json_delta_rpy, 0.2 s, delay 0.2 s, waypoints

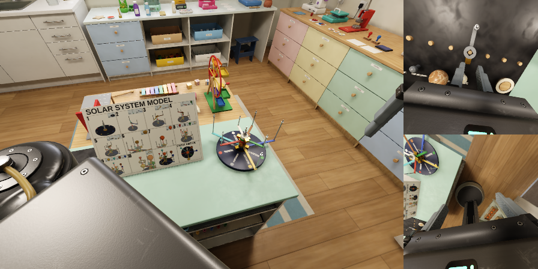R 441 -120 472, 0 0 -100, 0 -100 0, 110. L -22 696 64, 6 6 -100, 77 -64 1, 27. Base. Head 36 48. Camera 113 47 682, 54 39 -74, 59 -81 0

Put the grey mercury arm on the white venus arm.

{"right": {"position": {"x": 0.2, "y": -0.5, "z": -0.8}}, "left": {"position": {"x": -5.2, "y": 3.7, "z": -7.2}, "rotation": {"roll": 0.1, "pitch": 0.0, "yaw": -0.4}}, "base": {"forward": 0.1, "left": 0.2, "turn_left": 0.0}}
